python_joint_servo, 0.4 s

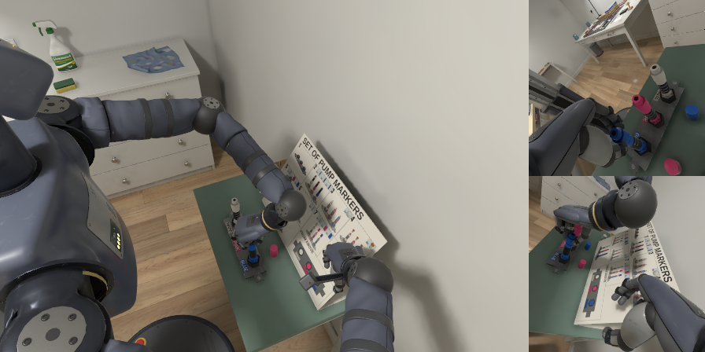R joints 76 52 -93 99 97 -44 -31, 519 -157 203, 0 0 -100, 34 94 0, 45, tips 15 16 124, 23 77 125, 6 77 125, -10 40 66, -22 40 60. L joints 73 11 -102 81 100 -100 -139, 398 55 126, 0 0 -100, 85 -53 0, 18, tips 15 -31 124, 24 -65 125, 7 -63 125, -10 -43 56, -22 -42 51. Torso joints 822. Camera 243 -423 929, 26 63 -73, 91 -41 -3
right.servo_j([1.319, 0.908, -1.615, 1.729, 1.696, -0.772, -0.543])
right.gripper.move(0.045)
right.move_thumb(0.015, 0.016, 0.124)
right.move_index(0.023, 0.077, 0.125)
right.move_middle(0.006, 0.077, 0.125)
right.move_ring(-0.010, 0.040, 0.066)
right.move_little(-0.022, 0.040, 0.060)
left.servo_j([1.268, 0.184, -1.789, 1.411, 1.738, -1.750, -2.429])
left.gripper.move(0.018)
left.move_thumb(0.015, -0.031, 0.124)
left.move_index(0.024, -0.065, 0.125)
left.move_middle(0.007, -0.063, 0.125)
left.move_ring(-0.010, -0.043, 0.056)
left.move_little(-0.022, -0.042, 0.051)
torso.move(0.822)

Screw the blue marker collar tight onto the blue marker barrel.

right.servo_j([1.318, 0.907, -1.615, 1.727, 1.696, -0.770, -0.544])
right.move_index(0.024, 0.076, 0.125)
right.move_ring(-0.010, 0.040, 0.065)
right.move_little(-0.021, 0.039, 0.059)
left.servo_j([1.308, 0.120, -1.874, 1.462, 1.631, -1.798, -2.659])
left.gripper.move(0.003)
left.move_thumb(0.015, -0.052, 0.117)
left.move_index(0.022, -0.055, 0.122)
left.move_middle(0.006, -0.053, 0.121)
left.move_ring(-0.011, -0.042, 0.056)
